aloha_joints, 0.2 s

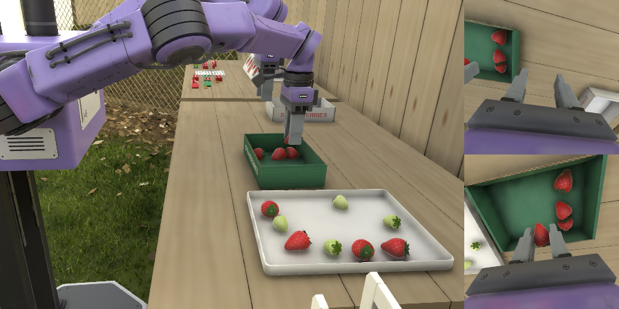R joints 116 13 59 66 -27 -96 72, 596 -78 81, 0 0 -100, 0 100 0, 30. L joints 132 15 48 75 -14 -94 69, 562 99 142, 0 0 -100, 0 100 0, 50. Torso joints 600. Camera 341 -865 364, 13 92 -38, 99 -13 3
[2.310, 0.254, 0.838, 1.317, -0.248, -1.647, 1.200, 0.53, 2.030, 0.223, 1.030, 1.149, -0.475, -1.682, 1.261, 0.32, 0.600]

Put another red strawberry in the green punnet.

[2.309, 0.253, 0.838, 1.315, -0.248, -1.648, 1.199, 0.53, 1.979, 0.219, 1.006, 1.154, -0.530, -1.605, 1.225, 0.31, 0.600]
